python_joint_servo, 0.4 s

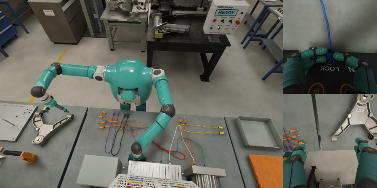R joints 7 102 21 100 -76 104 -74, 343 -503 1083, -1 0 -100, 0 -100 0, 126, tips 0 -75 146, 12 74 147, -12 74 147. L joints 103 37 -105 67 -75 62 137, 591 115 868, 10 0 -100, 2 100 0, 13, tips 0 16 128, 12 -14 129, -12 -15 130. Torso joints 472. Base. Camera 798 165 1972, -59 -5 -80, -8 100 0
right.servo_j([0.121, 1.774, 0.365, 1.747, -1.320, 1.822, -1.285])
right.gripper.move(0.126)
right.move_thumb(0.000, -0.075, 0.146)
right.move_index(0.012, 0.074, 0.147)
right.move_middle(-0.012, 0.074, 0.147)
left.servo_j([1.803, 0.644, -1.827, 1.175, -1.305, 1.079, 2.390])
left.gripper.move(0.013)
left.move_thumb(0.000, 0.016, 0.128)
left.move_index(0.012, -0.014, 0.129)
left.move_middle(-0.012, -0.015, 0.130)
torso.move(0.472)
base.move(0.000, 0.000, 0.000)

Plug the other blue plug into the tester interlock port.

right.servo_j([0.122, 1.776, 0.363, 1.748, -1.318, 1.821, -1.284])
left.servo_j([1.920, 0.873, -1.855, 1.574, -1.329, 1.062, 2.336])
left.gripper.move(0.020)
left.move_thumb(0.000, 0.019, 0.129)
left.move_index(0.012, -0.018, 0.130)
left.move_middle(-0.012, -0.018, 0.130)
